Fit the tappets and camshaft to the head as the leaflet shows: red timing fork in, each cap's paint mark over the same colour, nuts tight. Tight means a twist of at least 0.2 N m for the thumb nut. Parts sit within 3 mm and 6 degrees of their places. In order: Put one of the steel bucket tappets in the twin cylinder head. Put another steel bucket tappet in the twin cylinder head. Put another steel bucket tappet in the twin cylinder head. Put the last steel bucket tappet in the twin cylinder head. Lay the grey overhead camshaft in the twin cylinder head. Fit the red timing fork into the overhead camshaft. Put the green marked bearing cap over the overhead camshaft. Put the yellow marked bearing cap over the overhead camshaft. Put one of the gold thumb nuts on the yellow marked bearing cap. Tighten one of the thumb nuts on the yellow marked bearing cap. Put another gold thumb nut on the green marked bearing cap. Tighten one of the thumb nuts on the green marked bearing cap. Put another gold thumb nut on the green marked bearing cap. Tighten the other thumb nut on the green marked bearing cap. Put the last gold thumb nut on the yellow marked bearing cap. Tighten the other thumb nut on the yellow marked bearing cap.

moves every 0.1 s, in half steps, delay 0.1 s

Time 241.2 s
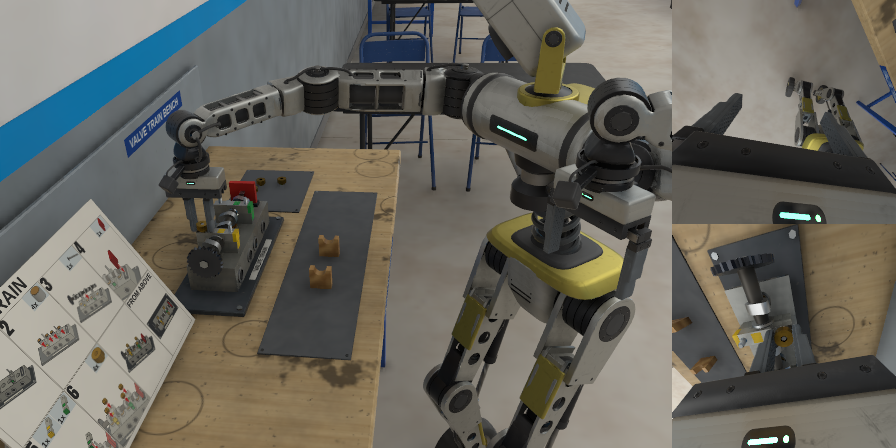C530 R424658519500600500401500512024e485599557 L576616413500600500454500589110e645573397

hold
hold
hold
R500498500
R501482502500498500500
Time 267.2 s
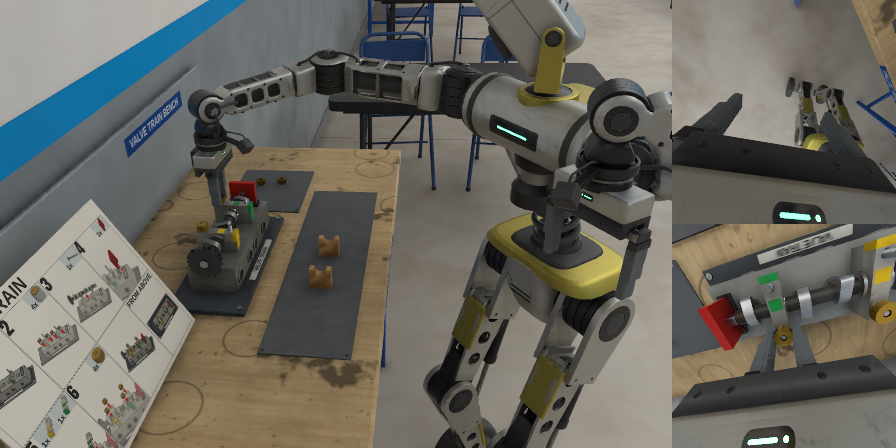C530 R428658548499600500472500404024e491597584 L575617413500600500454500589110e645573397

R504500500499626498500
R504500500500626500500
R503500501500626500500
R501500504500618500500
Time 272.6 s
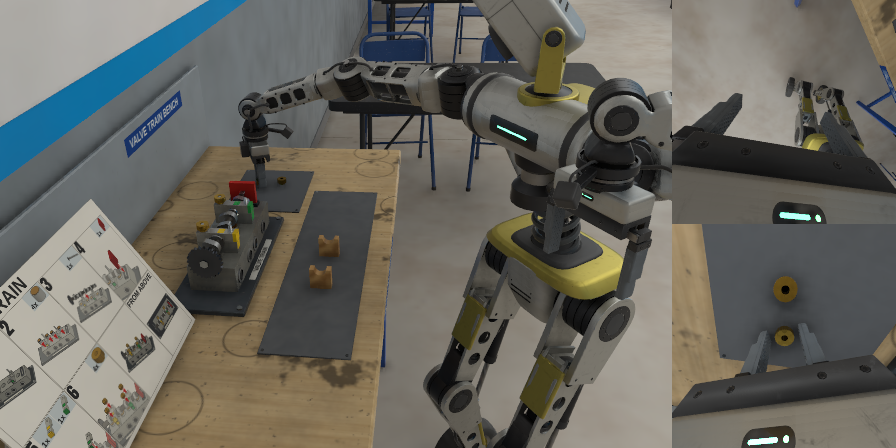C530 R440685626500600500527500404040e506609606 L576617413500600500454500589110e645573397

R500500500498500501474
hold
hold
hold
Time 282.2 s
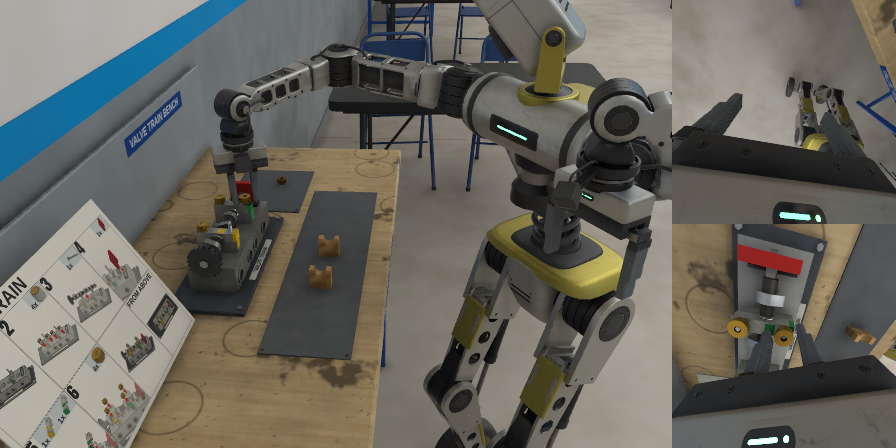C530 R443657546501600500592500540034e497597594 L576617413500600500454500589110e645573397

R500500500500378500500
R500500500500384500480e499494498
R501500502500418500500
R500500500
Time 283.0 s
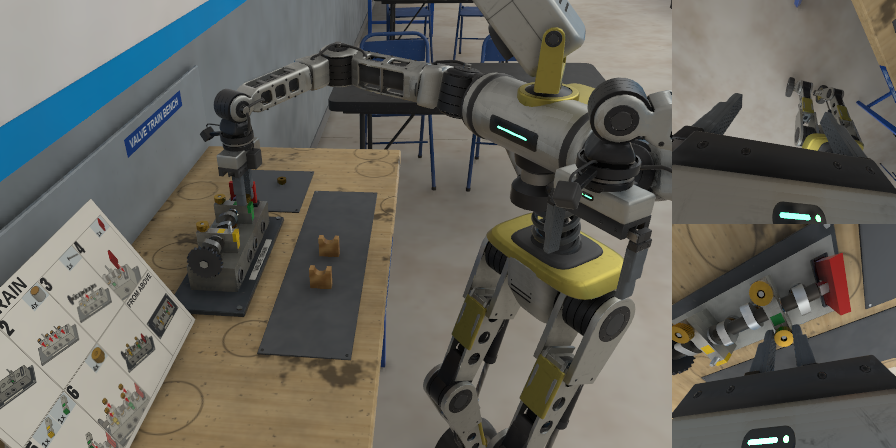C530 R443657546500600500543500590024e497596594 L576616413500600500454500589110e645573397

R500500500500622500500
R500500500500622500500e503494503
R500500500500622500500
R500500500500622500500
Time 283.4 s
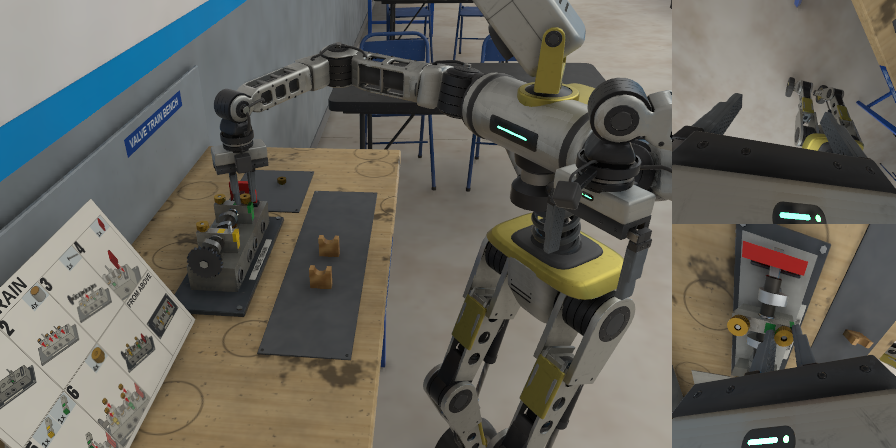C530 R443657546500600500597500524024e497596594 L576616413500600500454500589110e645573397

R500500500500624500500
R500500500500624500500
R500500500500622500500e499494498
R500500500500622500500
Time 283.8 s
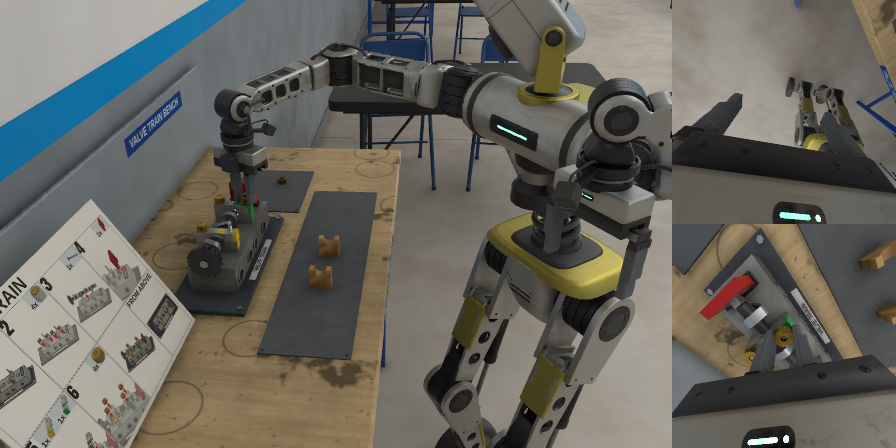C530 R443657546500600500579500439024e497596594 L576617413500600500454500589110e645573397

R500500500500622500500
R500500500500622500500
R500500500500622500500
R500500500500624500500e499494498
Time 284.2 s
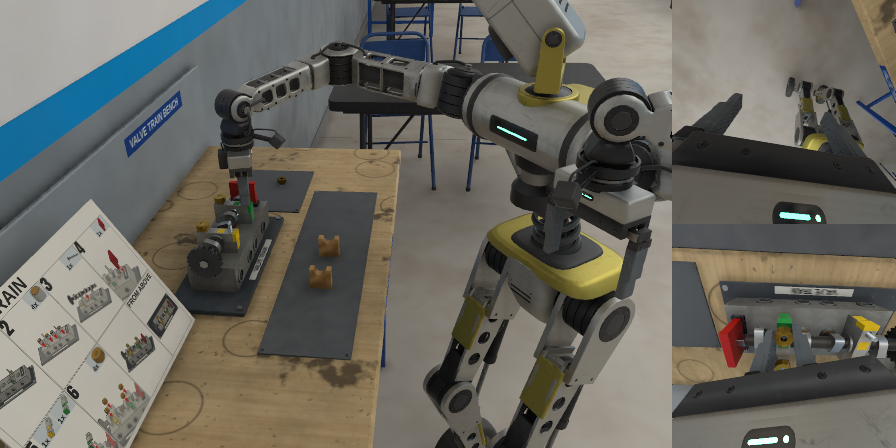C530 R443657546500600500502500400024e497596594 L576616413500600500454500589110e645573397

R500500500500624500500
R500500500500622500500
R500500500500622500500
R500500500500622500500e499496498
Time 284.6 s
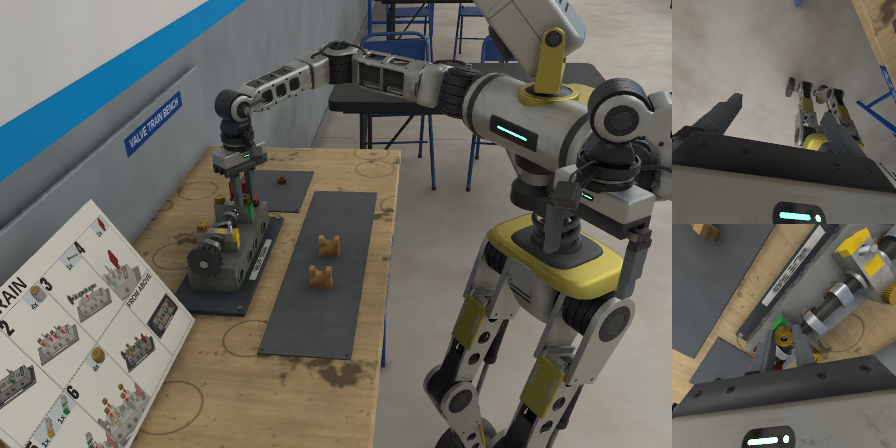C530 R443657546500600500423500436024e497595594 L576617413500600500454500589110e645573397

R500500500500622500500
R500500500500616500500
R500500500500574500500
R500500500500528500500
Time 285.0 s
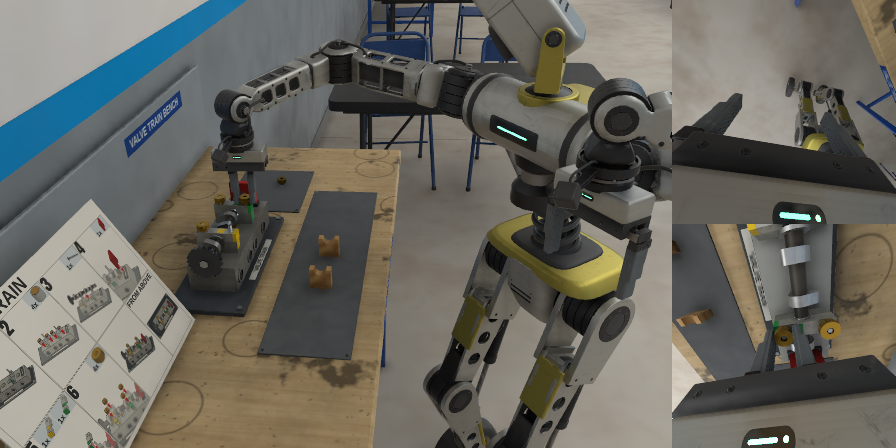C530 R443657546500600500402500518024e497595594 L576617413500600500454500589110e645573397

hold
hold
R500500500500488500510
R500500500500470500509
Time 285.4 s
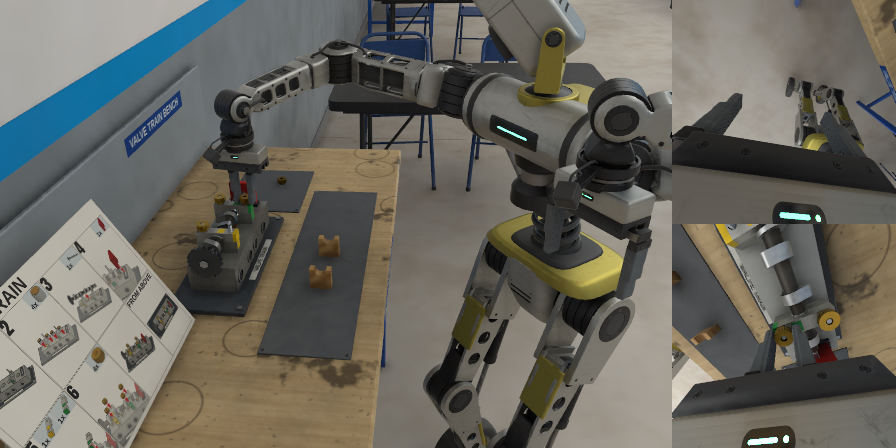C530 R443657546500600500405500530024e497595594 L576617413500600500454500589110e645573397

R500500500500434500500e499494498
R501500502500398500500
R500498500500380500500
R500500500500378500500
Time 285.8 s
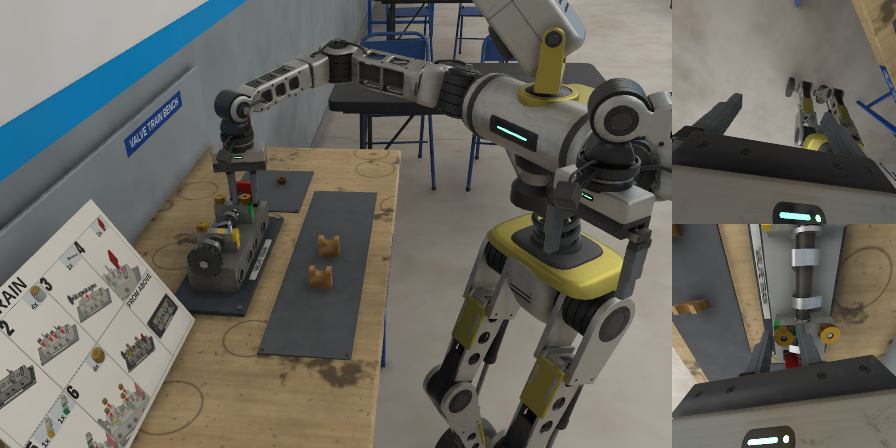C530 R443657546500600500401500485033e497594594 L576617413500600500454500589110e645573397

R500500500500378500500
R500500500500378500500
R500502500500378500500e500500500
R498500501500378500500
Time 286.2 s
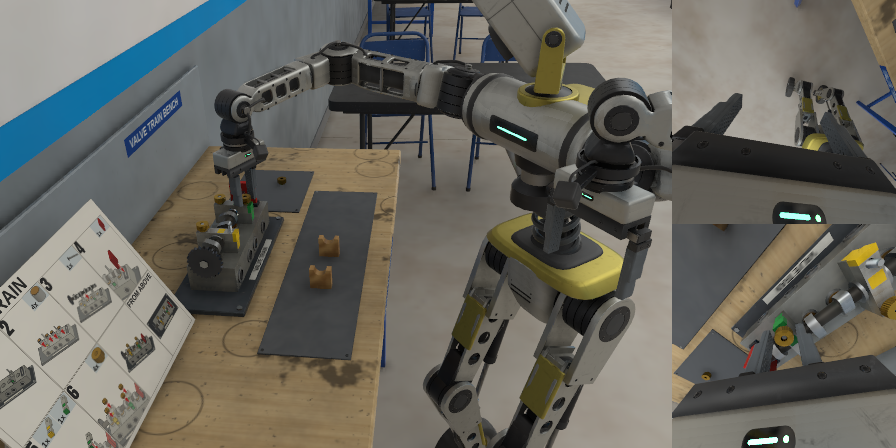C530 R443657546500600500450500413033e497596594 L576616413500600500454500589110e645573397

R500500500500378500500
R500500500500378500500
R500500500500378500500e503498503
R500500500500378500500
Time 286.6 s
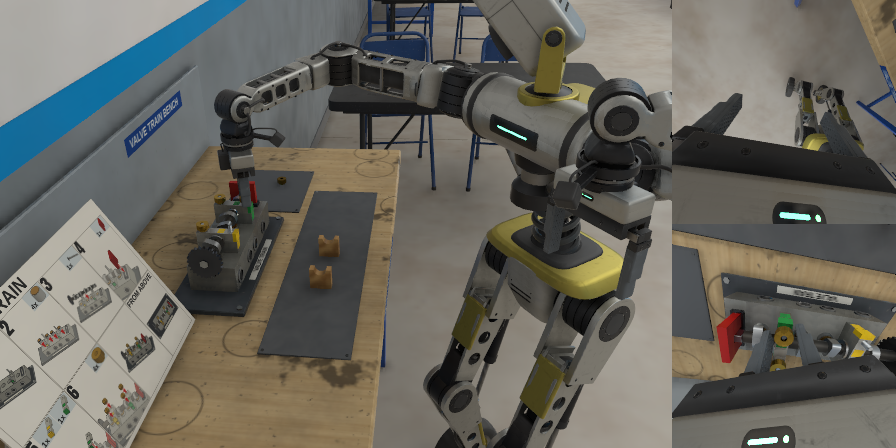C530 R443657546500600500536500407033e497596594 L576617413500600500454500589110e645573397

R500500500500376500500
R500500500500376500500
R500500500498378501500
R500500500500378500500e499496498
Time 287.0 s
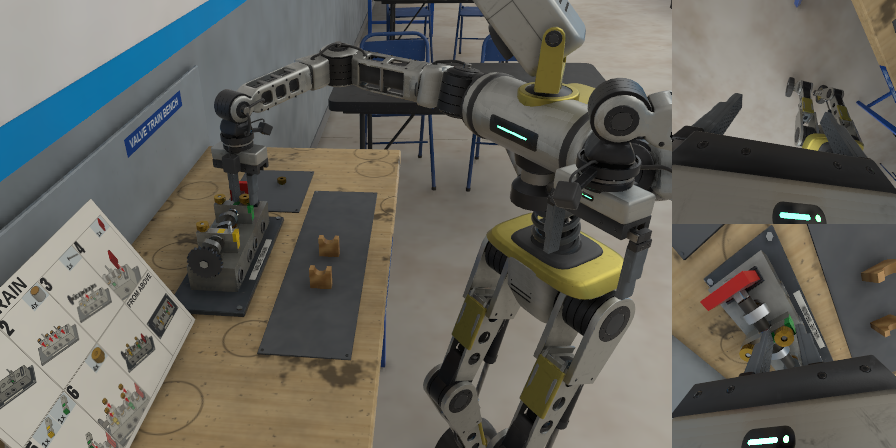C530 R443657546500600500595500470033e497596594 L576617413500600500454500589110e645573397

R500500500500378500500
R499498498500378500500
R501500502500378500500
R500500500500378500500
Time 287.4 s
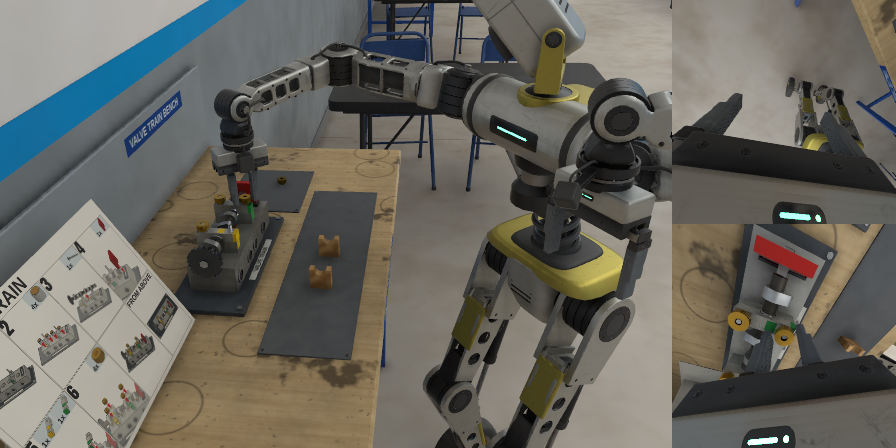C530 R443657546500600500583500555033e497596594 L576617413500600500454500589110e645573397

R500500500500378500500
R500500500500384500481e499494498
R500502500500418500500
hold
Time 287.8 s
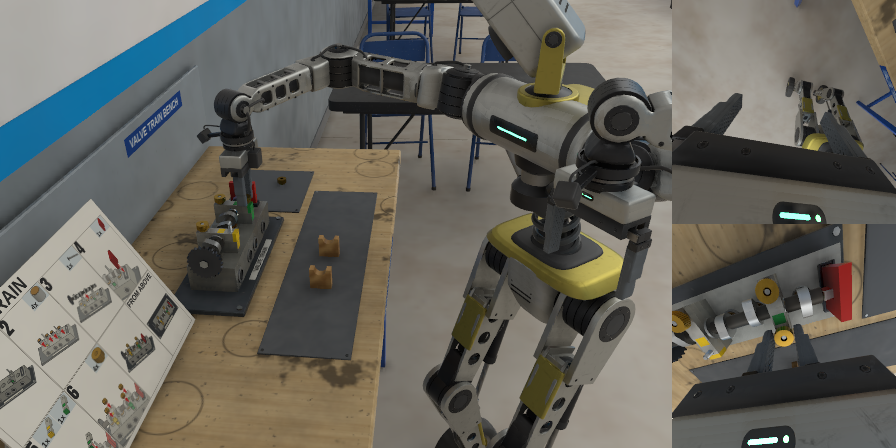C530 R443657546500600500511500599024e497597594 L576616413500600500454500589110e645573397

R500502500502534499500
R500502500500592500500
R500502500500618500500
R500502500500622500500
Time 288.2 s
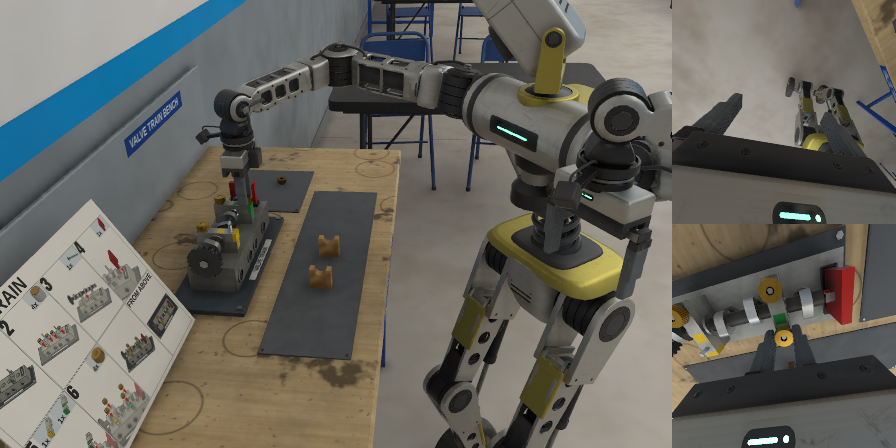C530 R443657546500600500526500597024e497597594 L576617413500600500454500589110e645573397

R500502500500622500500
R500502500500622500500e500496500
R500502500500622500500
R500502500500624500500
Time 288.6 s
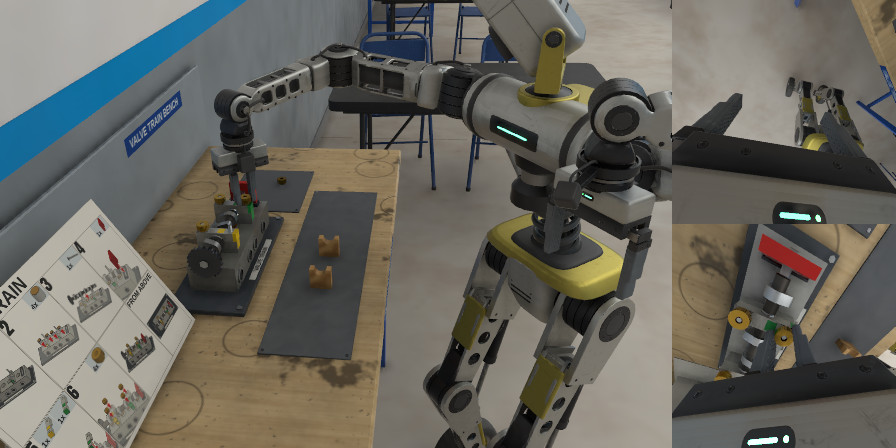C530 R443657546500600500591500540024e497597594 L576616413500600500454500589110e645573397

R500502500500624500500
R500502500500622500500e499492498
R500502500500622500500
R500502500500622500500
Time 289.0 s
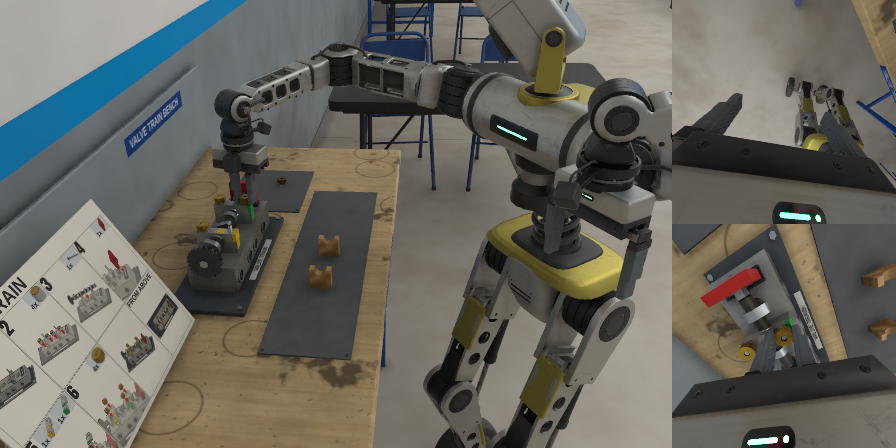C530 R443657546500600500589500454024e497596594 L576617413500600500454500589110e645573397

R500502500500622500500
R500502500500622500500
R500502500500624500500
R500502500500624500500e499494498
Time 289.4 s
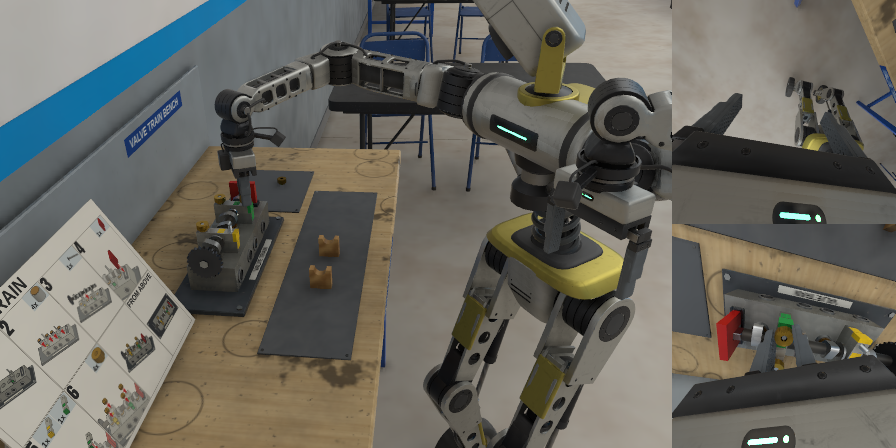C530 R443657546500600500520500402024e497596594 L576617413500600500454500589110e645573397

R500502500500622500500
R500502500500622500500
R500502500500622500500
R500502500500622500500
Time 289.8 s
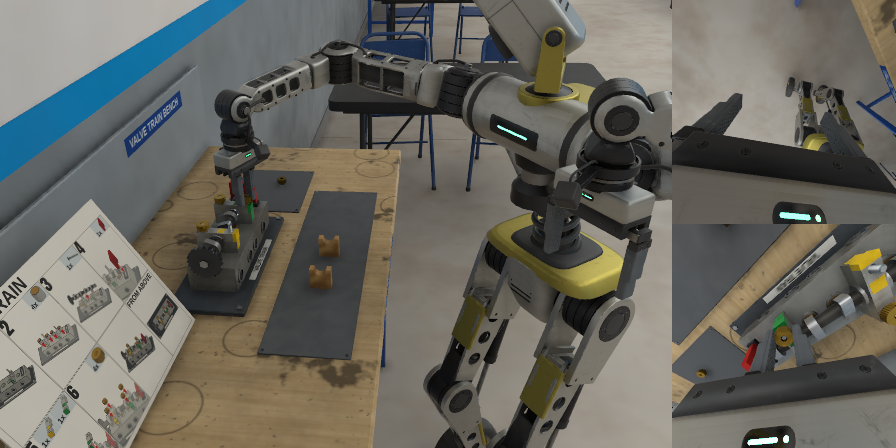C530 R443657546500600500436500423024e497595594 L576617413500600500454500589110e645573397

R500502500500622500500e499496498
R501502502500616500500
R501502502500574500500
R501500502500528500500
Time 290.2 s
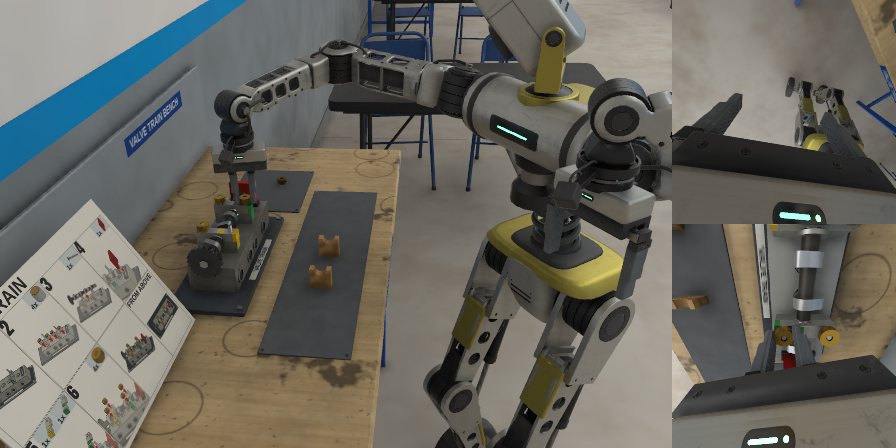C530 R443657546500600500400500500024e497595594 L576617413500600500454500589110e645573397

hold
hold
R500500500500488500510
R500500500500470500500
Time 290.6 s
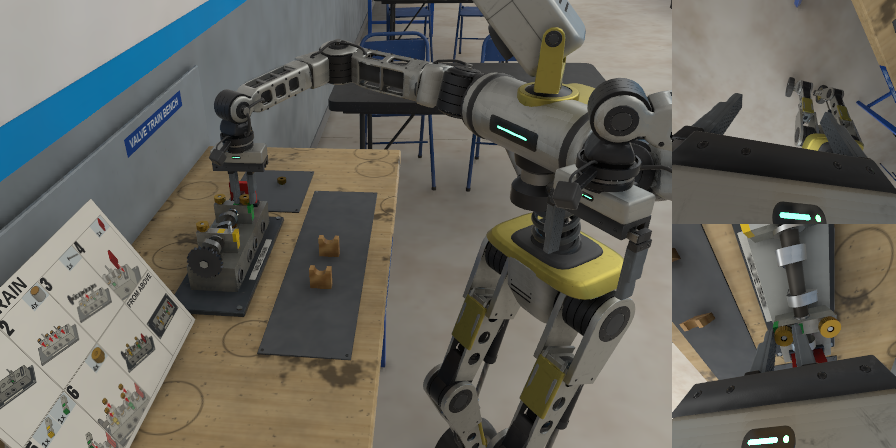C530 R443657546500600500401500513024e497595594 L576617413500600500454500589110e645573397

R500500500500432500500
R500500500500398500500
R500500500500382500500e500498500
R498500501500378500500
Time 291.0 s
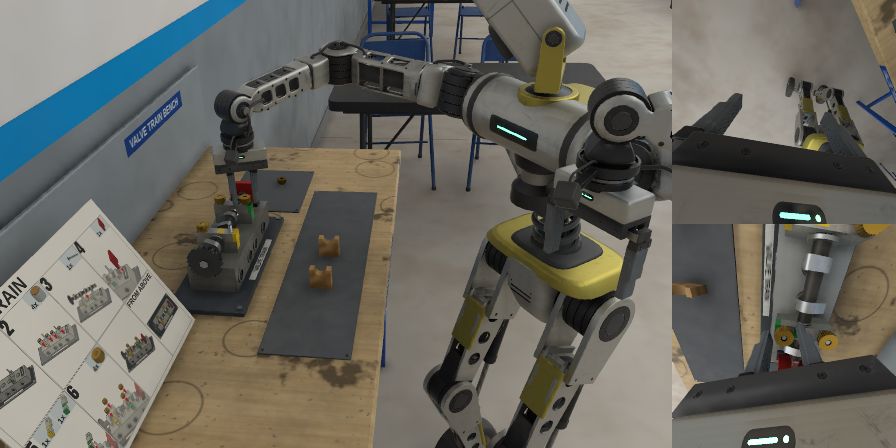C530 R443657546500600500405500468034e497595594 L576616413500600500454500589110e645573397

R500500500500378500500
R500502500500378500500
R500500500500378500500
R500498500500378500500e500500500
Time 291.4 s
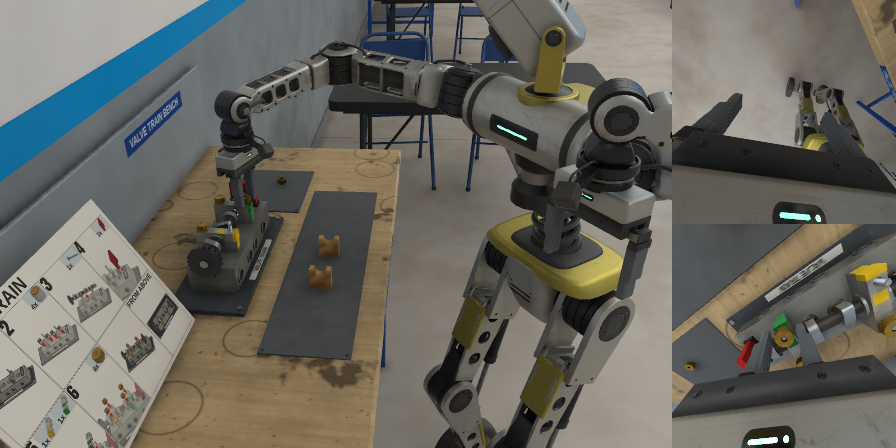C530 R443657546500600500465500406034e497596594 L576617413500600500454500589110e645573397

R500500500500376500500
R500500500498376501500
R500500500500378500500e500498500
R500500500500378500500
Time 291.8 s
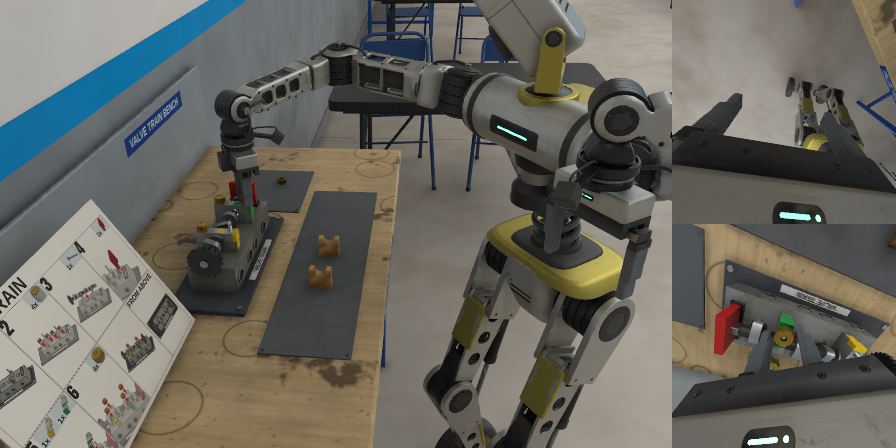C530 R443657546500600500552500415034e497596594 L576617413500600500454500589110e645573397

R499500498500378500500
R501502502500378500500
R500500500500378500500
R500498500500378500500e499496498
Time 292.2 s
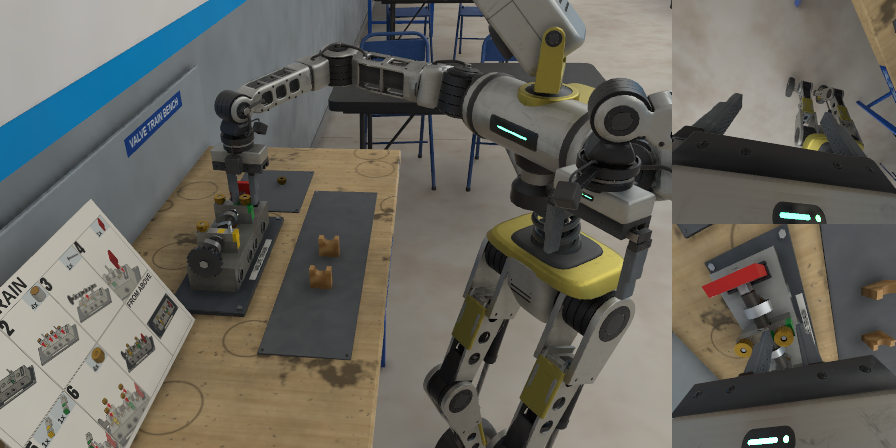C530 R443657546500600500599500487034e497597594 L576617413500600500454500589110e645573397

R500500500500378500500
R500500500500378500500
R500500500499378498500
R500500500499378498500
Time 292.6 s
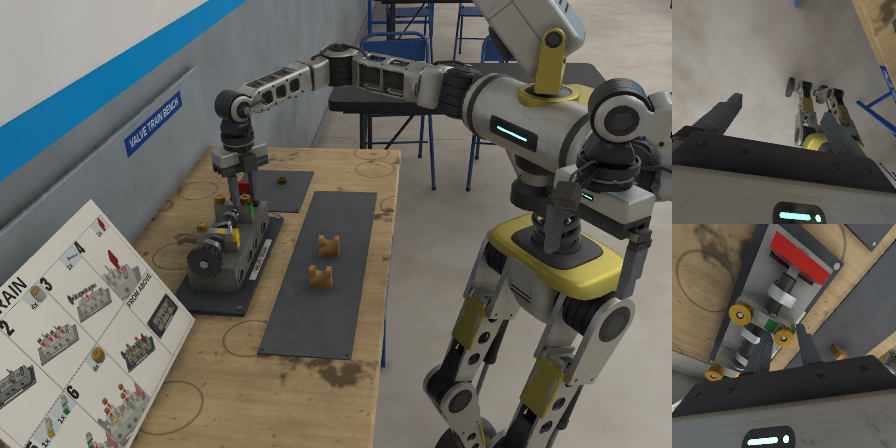C530 R443657546500600500573500569034e497597594 L576617413500600500454500589110e645573397

R500500500500376500500
R500500500500384500480e499496498
R500500500500420500500
hold
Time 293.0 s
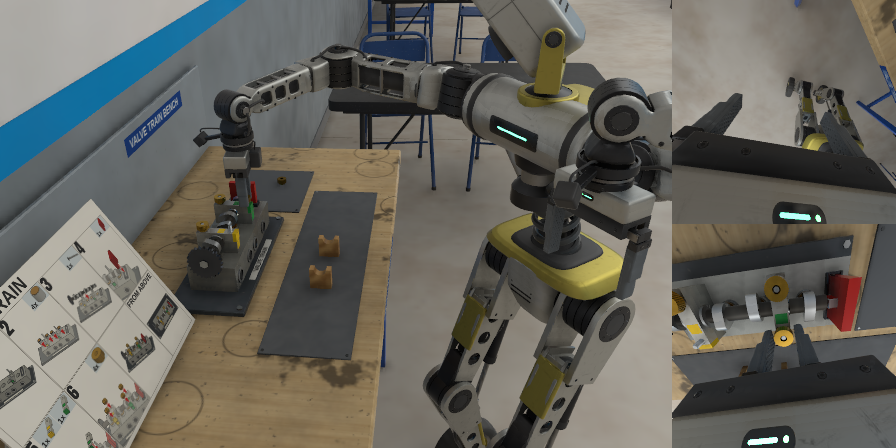C530 R443657546501600500493500600024e496597594 L576616413500600500454500589110e645573397

R500500500500534500500
R500500500500590500500
R500500500500618500500
R500500500500622500500
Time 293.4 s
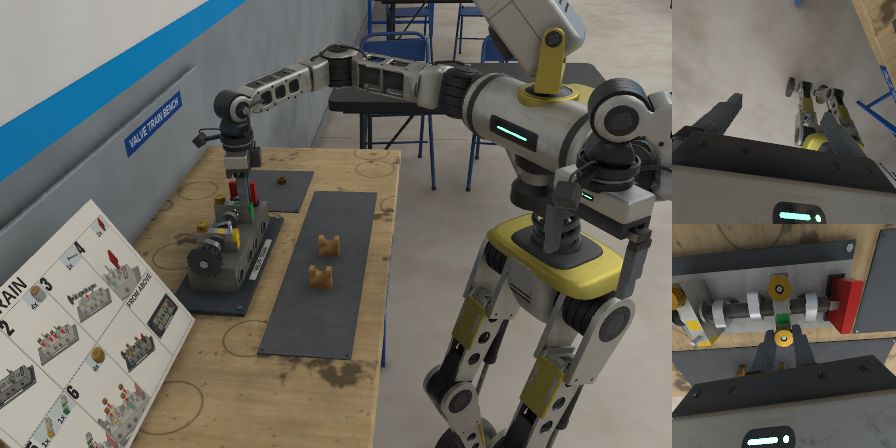C530 R443657546501600500509500600023e497597594 L576617413500600500454500589110e645573397

R500500500500622500500e500496500
R500500500500622500500
R500500500500622500500
R500500500500622500500
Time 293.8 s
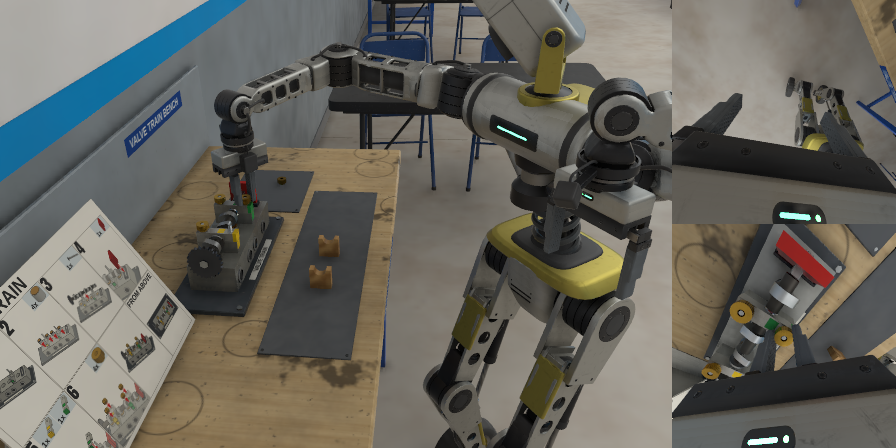C530 R443657546500600499583500556023e497597594 L576616413500600500454500589110e645573397

R500500500500622500500e499492498
R500500500500624500500
R500500500500624500500
R500500500500622500500
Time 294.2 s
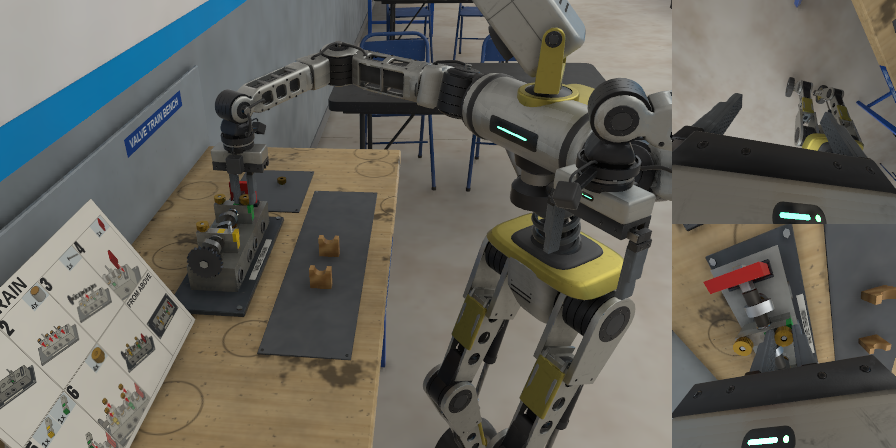C530 R443657546499600499595500470023e497596594 L576617413500600500454500589110e645573397

R500500500500622500500
R500500500500622500500
R500498500500622500500e499494498
R500498500500624500500
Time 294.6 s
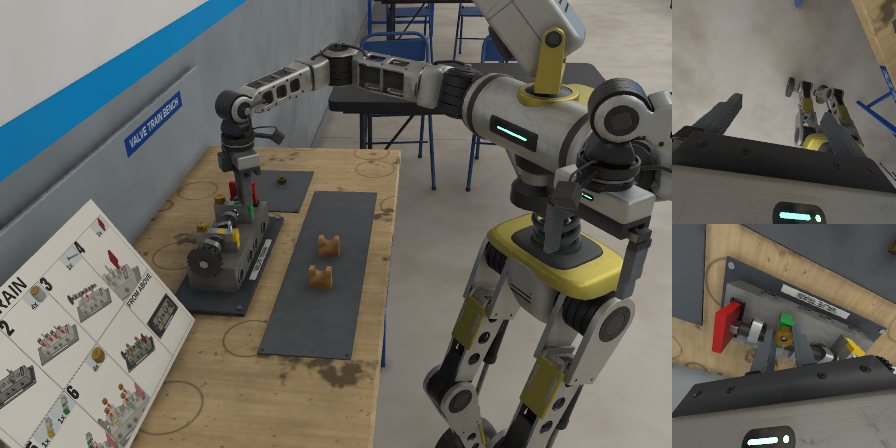C530 R443657546499600500536500407023e497596594 L576616413500600500454500589110e645573397

R500498500500624500500
R500498500500622500500
R500498500500622500500e499492496
R500498500500622500500
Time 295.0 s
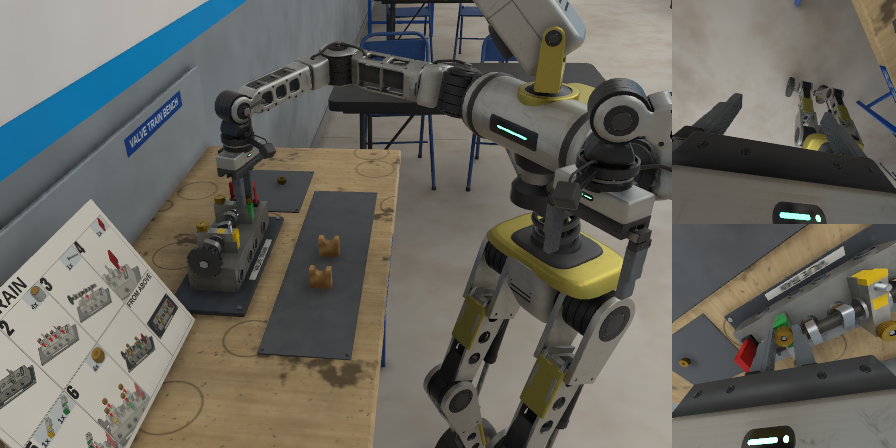C530 R443658546500600501450500413023e497596594 L576617413500600500454500589110e645573397

R500498500500624500500
R500498500500616500500
R500498500500576500500
R500498500500530500500
